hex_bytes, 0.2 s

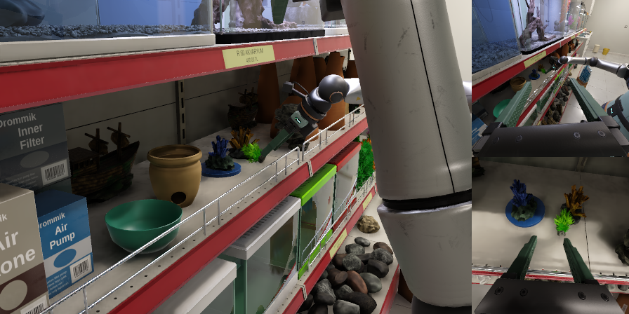R 91 315 1124, -60 73 33, 48 0 88, 55. L 95 -16 540, 4 26 96, 99 -12 0, 80. Camera 369, 0 29 96, 100 0 0

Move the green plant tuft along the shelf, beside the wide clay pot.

7E28F37EE8027D27F84F5800800800800800800000
